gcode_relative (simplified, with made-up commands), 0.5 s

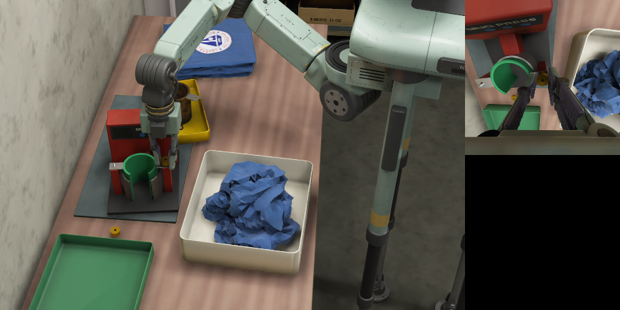R 604 248 127, 0 1 -100, -98 -22 0, 21. Base. Camera 31 1442 1354, 24 -69 -68, -95 -30 -2

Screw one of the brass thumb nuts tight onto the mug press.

G91 G1 X0.0 Y0.0 Z0.0 A0.0 B0.0 C11.3 S31.3
